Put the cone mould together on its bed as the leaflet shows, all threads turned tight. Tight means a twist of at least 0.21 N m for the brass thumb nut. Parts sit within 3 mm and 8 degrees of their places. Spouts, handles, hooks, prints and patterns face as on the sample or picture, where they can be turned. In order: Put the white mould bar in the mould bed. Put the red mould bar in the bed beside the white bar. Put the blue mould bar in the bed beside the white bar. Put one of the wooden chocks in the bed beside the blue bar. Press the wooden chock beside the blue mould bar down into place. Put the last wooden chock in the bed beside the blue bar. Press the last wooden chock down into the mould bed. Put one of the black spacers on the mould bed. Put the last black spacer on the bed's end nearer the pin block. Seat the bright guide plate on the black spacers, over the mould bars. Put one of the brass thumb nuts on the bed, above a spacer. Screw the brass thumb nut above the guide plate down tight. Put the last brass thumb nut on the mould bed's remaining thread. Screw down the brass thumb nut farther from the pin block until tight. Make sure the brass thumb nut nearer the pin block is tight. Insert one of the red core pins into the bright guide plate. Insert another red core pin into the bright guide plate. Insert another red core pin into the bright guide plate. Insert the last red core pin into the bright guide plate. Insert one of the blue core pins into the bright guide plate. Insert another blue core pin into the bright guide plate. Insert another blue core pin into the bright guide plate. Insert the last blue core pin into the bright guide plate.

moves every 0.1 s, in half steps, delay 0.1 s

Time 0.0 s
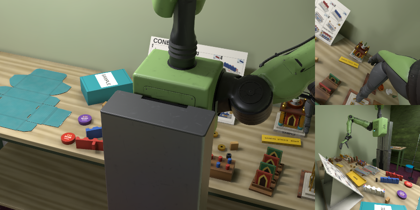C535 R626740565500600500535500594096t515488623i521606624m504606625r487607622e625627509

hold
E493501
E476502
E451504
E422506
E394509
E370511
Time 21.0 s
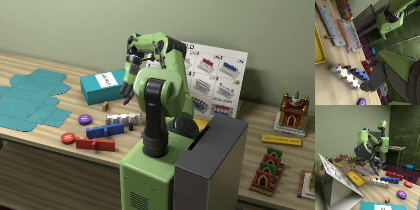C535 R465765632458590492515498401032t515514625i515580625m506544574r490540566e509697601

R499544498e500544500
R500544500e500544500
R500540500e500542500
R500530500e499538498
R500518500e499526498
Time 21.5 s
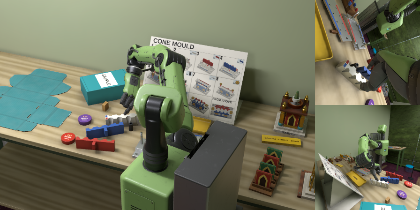C535 R465777632458590492515498401032t515514625i515580625m506544574r490540566e509709601

R500508500
hold
hold
hold
R498518499502500499500
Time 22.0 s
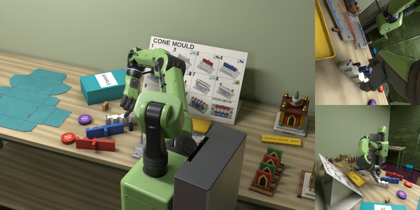C535 R465780632458590492515498401032t515514625i515580625m506544574r490540566e509712601

R495534497504500499500
R495538497504500499500
R498532499504500499500
R500520500
R500506500
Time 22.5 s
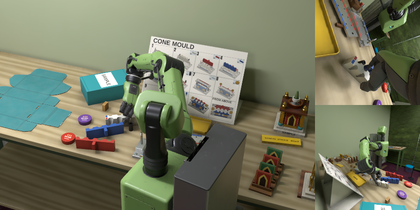C535 R465787632458591494515500401032t515514625i515580625m506544574r490540566e508714601

hold
hold
Rt500505500i500495500
hold
Rt500505500i500495500
Rt500504500i500495500
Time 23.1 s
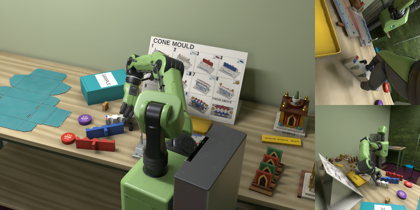C535 R465788632458591495515501401027t515518625i515576625m506544574r490540566e508714602

Rt500504500i500495500
Rt500504500i500495500
Rt500505500i500495500
Rt500505500i500495500
Rt500505500i500495500
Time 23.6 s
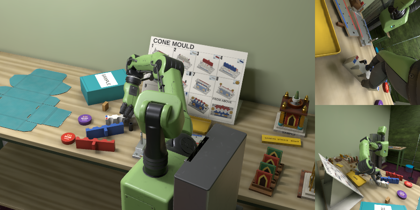C535 R465788632458591495515501401017t515524625i515569625m506544574r490540566e508714602

Rt500505500i500499500
Rt500502500i500501500
Rt500508498i501492498m500500499r500500499
Rt501515495i502483495m500500497r500500497
Rt501520493i503477493
Rm500500497r500500497
Rt502521493m500500497r500500497
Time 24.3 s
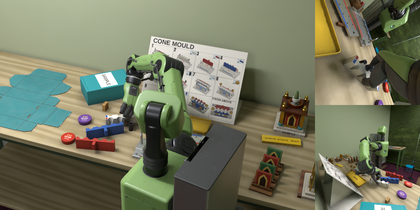C535 R465788632458591495515501401011t515529624i515566625m506544572r490540564e508714602

Rm500500497
Rm500500497r500500497
hold
R500498500m500500497r500501497
R500494500
R499486498m500500497r500501498e500486500
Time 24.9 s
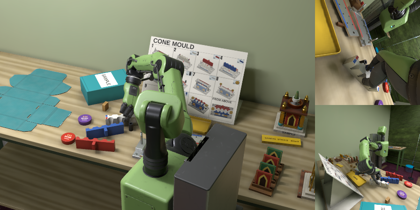C535 R465788632458591494515501401011t516529624i515565625m506544567r490541559e508714602

R499478498e500476500
R499470498m500501498r500501498e500470500
R500466500e500468500
R500460500e502462499
R500454500e502458499
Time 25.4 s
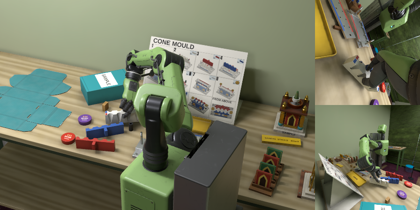C535 R465782632458591494515501401011t516529624i515565625m506545563r490542556e508708602

R501448498e502456499
R499444498e502454499
R499450498e502454499
R502454499e500456500
R502454499e502456499
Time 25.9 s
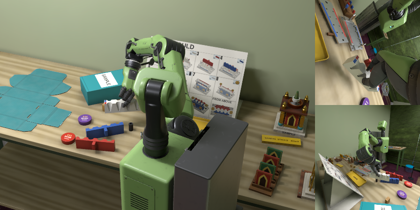C535 R464768632458591494515501401012t516529624i515565625m506545563r490542556e508696601

R501454498e502456499
R499454498e500456500
R499452498e500456500
R499452498e500456500
R501452498e502456499
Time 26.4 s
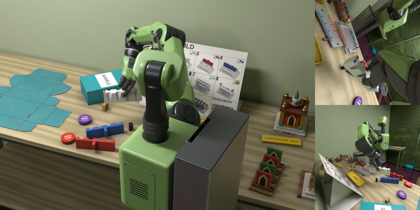C535 R464756632458591494515500401012t516529624i515565625m506545563r490542556e508683601

R502452499e502456499
R502456499e500456500
R499456498e500456500
R499454498e500456500
R499450498e502454499
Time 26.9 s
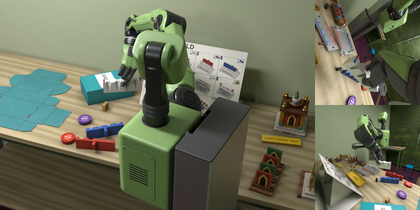C535 R465743632458591494515500401012t516529624i515565625m506545563r490542556e508671601

R501450498e502454499
R502454499e500456500
R502456499t501520494r500501500e500456500
R499456498e500456500
R499454498e500454500
